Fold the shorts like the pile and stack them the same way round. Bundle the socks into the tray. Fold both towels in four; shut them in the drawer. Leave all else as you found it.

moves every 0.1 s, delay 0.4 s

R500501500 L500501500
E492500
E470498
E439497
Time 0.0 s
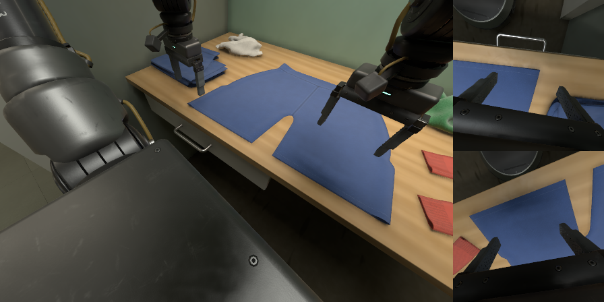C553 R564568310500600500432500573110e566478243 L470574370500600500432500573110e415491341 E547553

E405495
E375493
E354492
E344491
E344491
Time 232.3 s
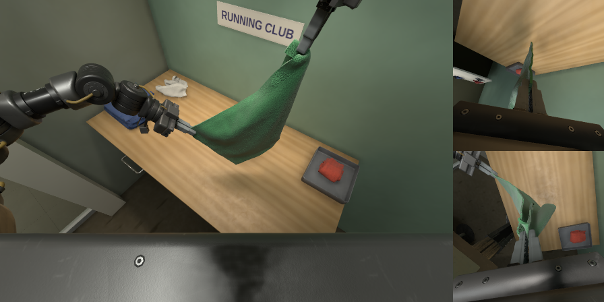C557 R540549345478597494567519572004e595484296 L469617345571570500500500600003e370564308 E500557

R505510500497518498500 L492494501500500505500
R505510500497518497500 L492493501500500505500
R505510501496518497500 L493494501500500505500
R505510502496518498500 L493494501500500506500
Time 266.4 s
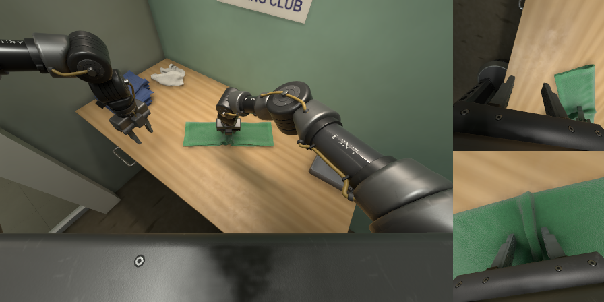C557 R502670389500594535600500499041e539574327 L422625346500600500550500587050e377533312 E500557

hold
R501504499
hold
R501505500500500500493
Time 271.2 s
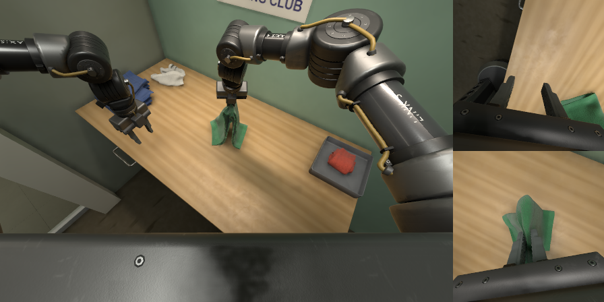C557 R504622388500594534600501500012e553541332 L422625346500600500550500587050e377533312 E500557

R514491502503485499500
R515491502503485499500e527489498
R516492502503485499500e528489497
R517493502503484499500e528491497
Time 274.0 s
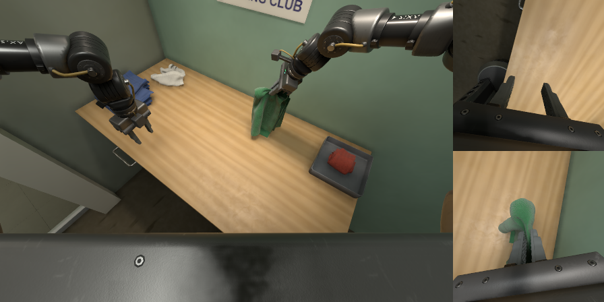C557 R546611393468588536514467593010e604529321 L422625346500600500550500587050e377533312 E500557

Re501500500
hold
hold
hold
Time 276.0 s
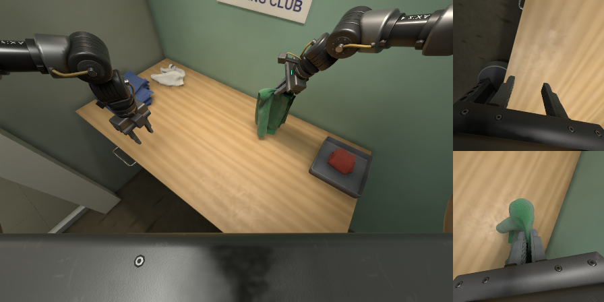C557 R550611393466587535501463593010e606528319 L422626346500600500550500587050e377533312 E500557

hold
R500500498499499499500 L504499502500499499500
R498499496 L508498504499498497500
R496498494498500500500 L514495506498496495500
R495498493497500500500 L518494507498495493500
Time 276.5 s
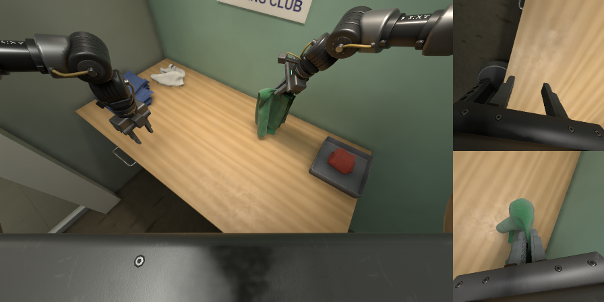C557 R550611393466587535501463593010e606528319 L422626346500600500550500587050e377533312 E500557

R495498492496499500500 L522492509498495492500
R495498491496499500500 L522492509498495492503
R495498491495500500500 L522491509498495492500
R495498492496500500500 L521492508498495492500
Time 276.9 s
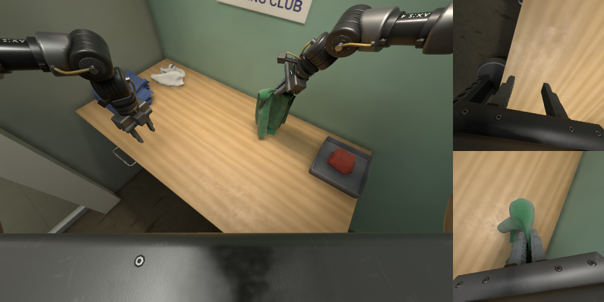C557 R549611391466588533501465594010e605527319 L426624347505600498547499588050e378534313 E500557

R495497492496500500500 L521492508498495492500
R495497491496499500500 L521493509498495492500
R494497492495499500500 L521492509498495492500
R494498492495500500500 L521492508499495492500
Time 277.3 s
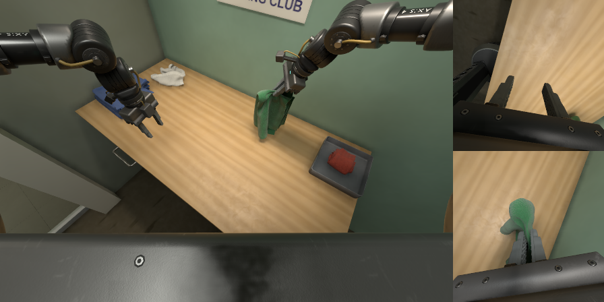C557 R547610388466590528501471596010e604526320 L435620351516599496540497592053e380534315 E500557

R495498492496500500500 L521492509499495492500
R495497491496500500500 L521493508498495492503e504502503
R495497491496500500500 L522492508498495492500e506502504
R495498491496500500500 L521491509498495492500e504502503
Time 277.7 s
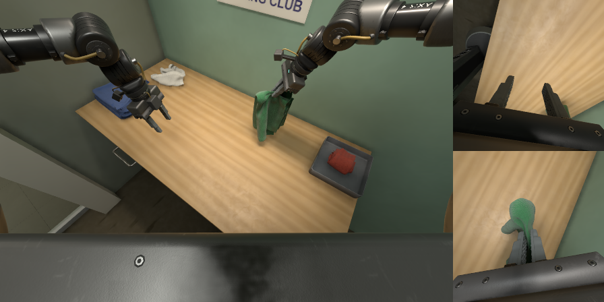C557 R545608385466591522500476597010e602524320 L443617355527596495533496594053e382536316 E500557

R495498491496500500500 L521492509498495492500
R494498492496500500500 L521492509498495492500
R494497492496500500500 L522492508498495492500
R495498492495500499500 L521492508498495492500
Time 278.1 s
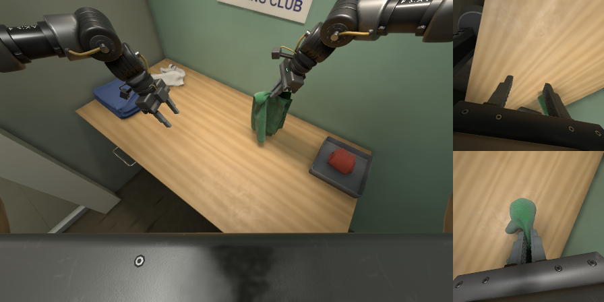C557 R543607381466592518500481598010e601523320 L452613358538593495526495596056e384537318 E500557

R495497491495500500500 L521492508498495492500
R495498492496500500500 L521492509498495492503
R495498492496500500500 L521493509498495492500
R495498492496499500500 L521492508499495492500
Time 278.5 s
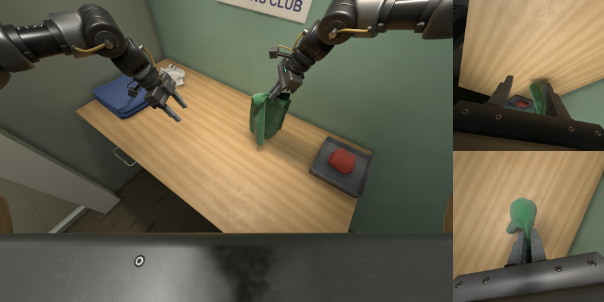C557 R540606378466593513501487599010e600522320 L461610362548588495518496598056e386539319 E500557

R495497491496500500500 L521492508499495492500
R494497491496500500500 L521492508498495492500
R494497491496500500500 L521492509498495492500
R495498492496500500500 L520492509498495492500
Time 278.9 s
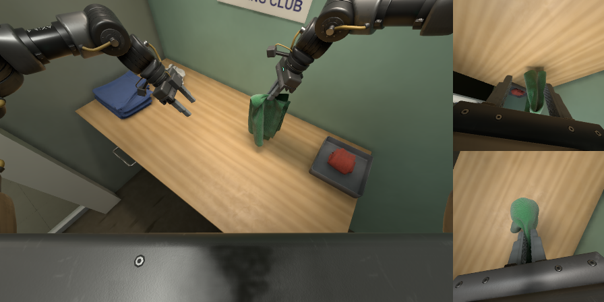C557 R538605375466594507500492600010e598521321 L469606365558582496511497599059e388542321 E500557

R496499494496500500500 L517494507499496494500
R497499495 L512496504499497495500
R498500497498500500500 L507498502
R500500498
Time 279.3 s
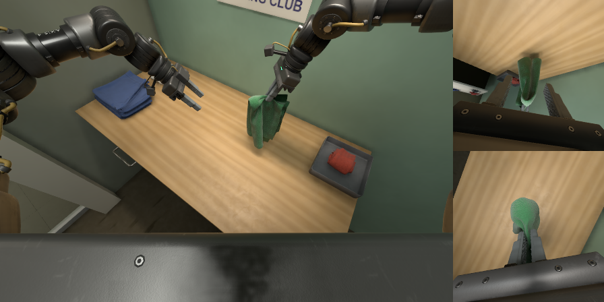C557 R536603372466594503500497600010e597520321 L478603369566575499504499600059e390546322 E500557

hold
hold
hold
hold
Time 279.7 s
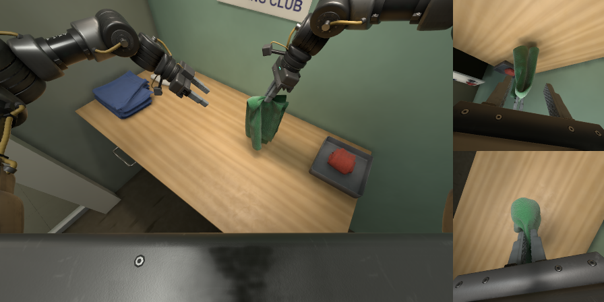C557 R535603370466594500500500600010e596519321 L482601370571571500500500600059e391547323 E500557

hold
hold
L504501500500500498500
L509502501500500496503
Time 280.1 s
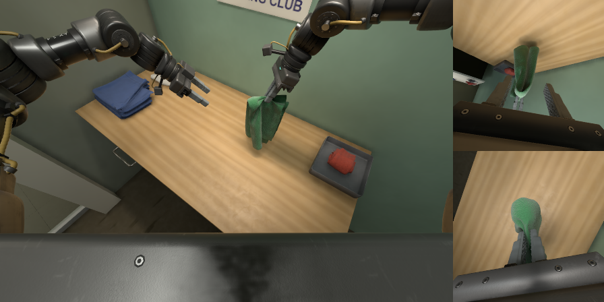C557 R535603370466594500500501600010e596519321 L482601370571571500500500600059e391547323 E500557

L516503501500500493500e502509502
L521503500500500491503
L524502499500500490500
L524502499500500490500
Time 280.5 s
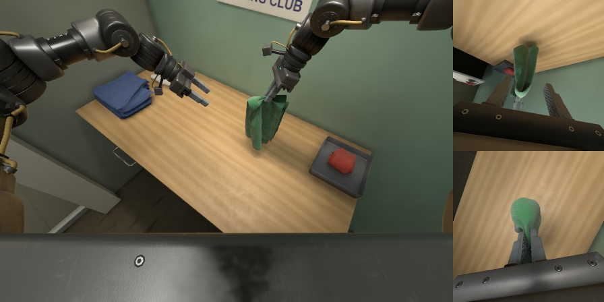C557 R535603370466594500500501600010e596519321 L483601371572570500500500600059e391549323 E500557

L524501500500500490500
L523502500500500490504
L523502500500500490500
L523503500500499490500
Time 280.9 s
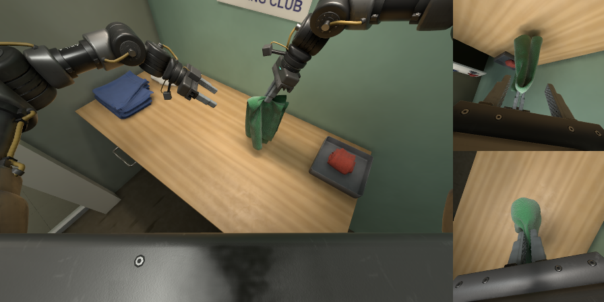C557 R535603370466594500500501600010e596520321 L492601371580560500500500600064e393555324 E500557

L523503500500499491500
L523504500500500492500
L524503500
L524504499
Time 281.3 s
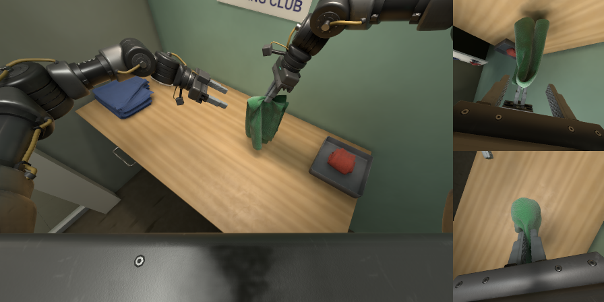C557 R535603370466594500500501600010e596519321 L501602371587549499501500600068e396563325 E500557

L524505499
L523506500
L522507500
L521507500
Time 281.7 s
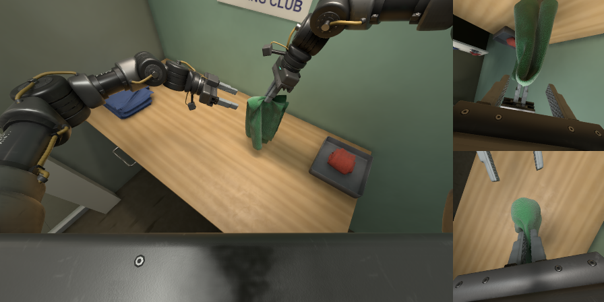C557 R535603370466594500500501600010e596519321 L511603371591541499500500600068e403568326 E500557

L518507499
L513506500
L507504499
hold
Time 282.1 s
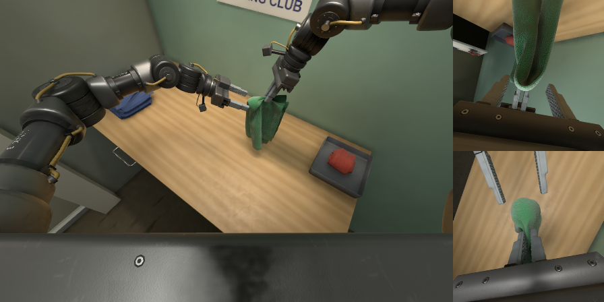C557 R535603370466594500500501600010e596519321 L520605371591541499500500600068e410570328 E500557

hold
hold
hold
hold
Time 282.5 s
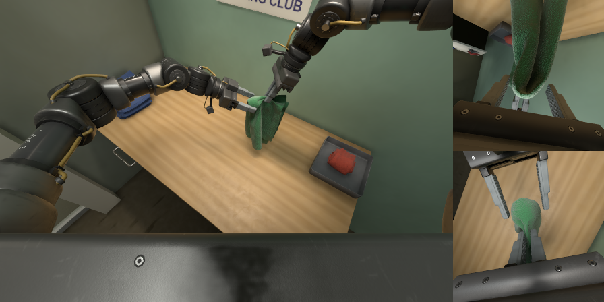C557 R535603370466594500500501600010e596519321 L525607371591541500500500600068e413571329 E500557

L501500500500500500495
hold
hold
hold
L500501500500500499486
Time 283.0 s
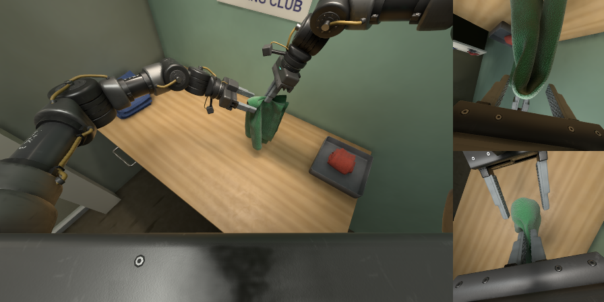C557 R535603370466594500500501600010e596520321 L525607371591541500500500600068e413571329 E500557

hold
L500501499500500500490
L500500499500500500490
L500500499500500500490
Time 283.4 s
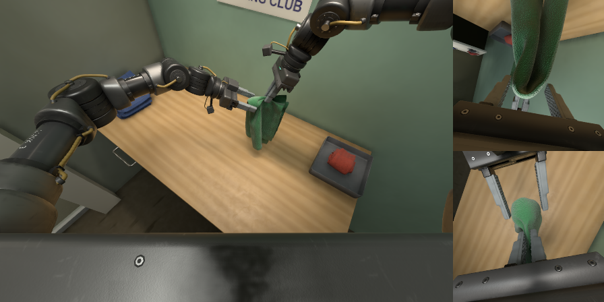C557 R535603370466594500500501600010e596520321 L525607371591541500500500600050e413571329 E500557

L500500500500500500490
L500500500501500500490
L500500499500500500490
L500500499500500500490
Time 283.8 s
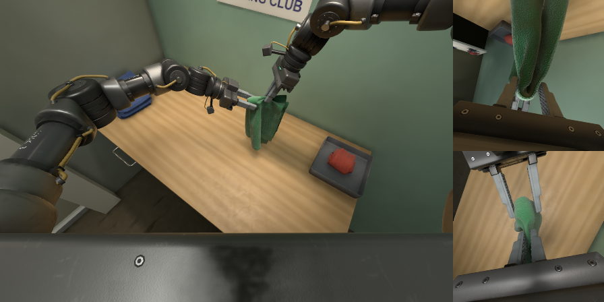C557 R535603370466594500500501600010e596520321 L525607371591541500500500600030e413572329 E500557

L500500499500500500490
L501500500500500500493
L501501500500500500493
L501501499500500499494
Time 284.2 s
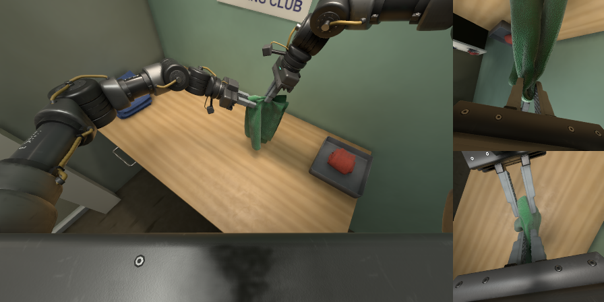C557 R535603370466594500500501600010e596519321 L525606370591541500500500600013e413571329 E500557

L500501499500500499495
L500500500500500500495
L500500500
hold
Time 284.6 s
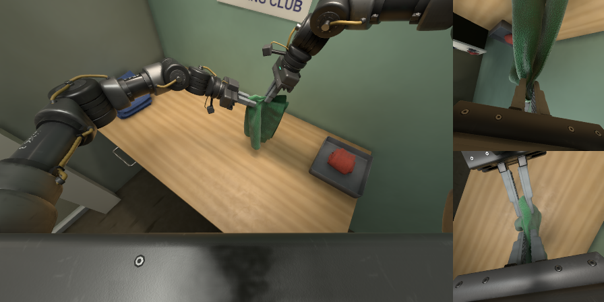C557 R535603370466594500500501600010e596519321 L525606370591541500500500600010e413572329 E500557

hold
hold
hold
L500500500500500501500e501494502
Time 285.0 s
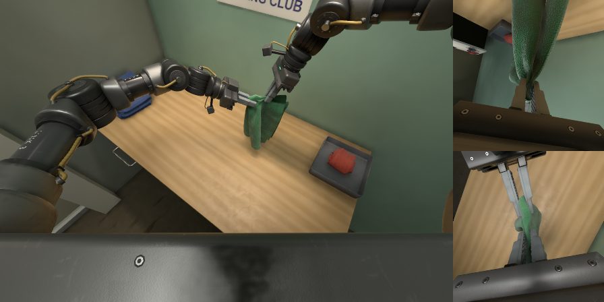C557 R535603370466594500500501600010e596519321 L525606371591541500500500600010e413572329 E500557

L500499500500500503500
L499498500500500505500
L498498499500500506500
L497497499500500507500
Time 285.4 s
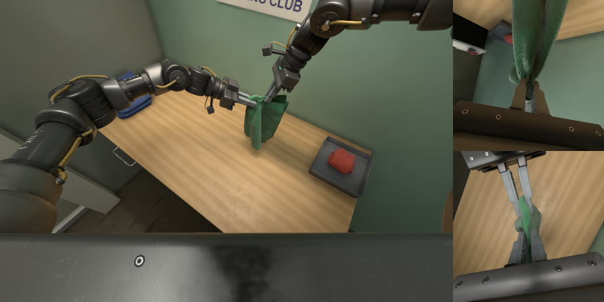C557 R535603370466594500500501600010e596519321 L525606371591541500500500600010e413571329 E500557

L497497499500501508500
L497497500500501508500
L497497500500500508500
L497497500500500507500
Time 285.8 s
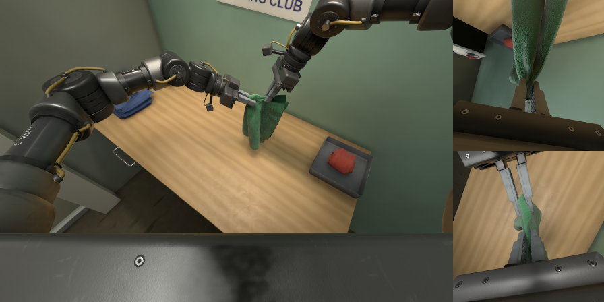C557 R535603370466594500500501600010e596519321 L524605370588548500499500600010e414566330 E500557

L497497500500500507500
L496497500500500508500
R501502500500500499500 L496496500500500508500
L496496500500500508500
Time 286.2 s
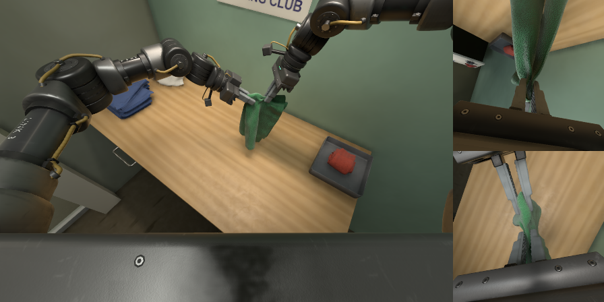C557 R535603370466594500500501600010e596520321 L523604370582557500500500600010e416559331 E500557

L496496500500500507500
L495497500500500507500
L495497500500500507500
L495497500500500507500
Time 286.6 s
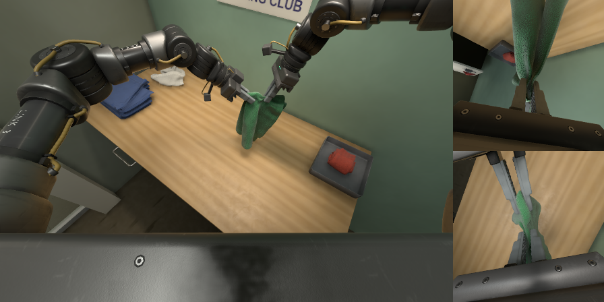C557 R534603370465594500500500600010e596520321 L523602370575566500500500600010e420553332 E500557

L496497501500500505500
hold
L496498501500500501500
hold
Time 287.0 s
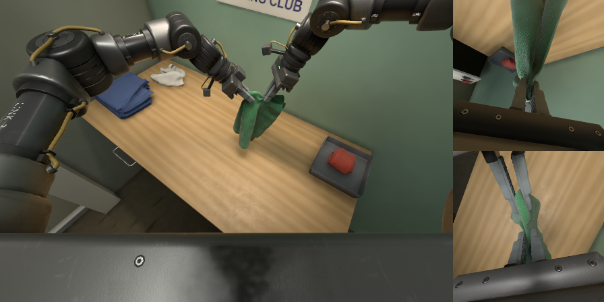C557 R534602370465594500500500600010e596520321 L522602370569572500500500600010e423547332 E500557

hold
L497499500
hold
hold
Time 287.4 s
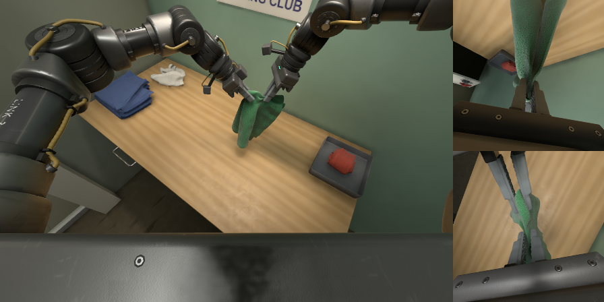C557 R534602370465594500500500600010e596520321 L522601370567574500500500600010e425546332 E500557

hold
hold
hold
hold
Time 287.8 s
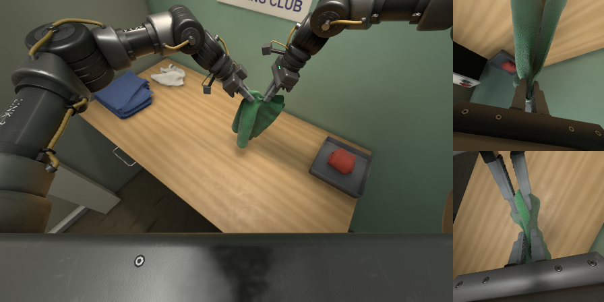C557 R534602370465594500500500600010e596520321 L522601370567574500500500600010e425546332 E500557

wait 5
R504503498 L497500500500500498500
R504503497 L497501498500500496500
R503503495 L497503496500500494500
R502503493 L498504494500500493500
R502502491500501497500 L498504492500500492500
